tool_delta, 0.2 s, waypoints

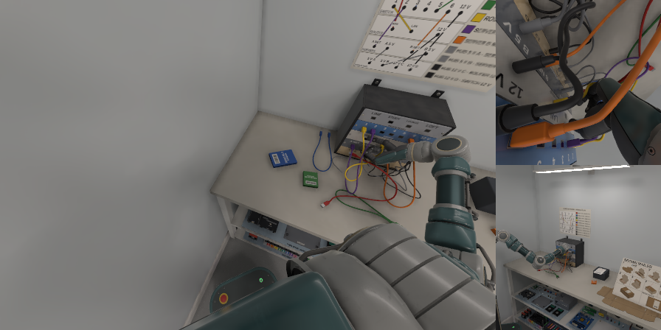R 458 506 457, -40 15 90, -33 89 -30, 15, tips 14 29 125, 14 74 126, 6 43 74, -10 40 64, -21 39 59. Base. Camera 632, 0 82 58, 100 0 0

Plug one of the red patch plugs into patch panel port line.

R499501497500500499502t500499500i499503500m500500500r500500502l500500501
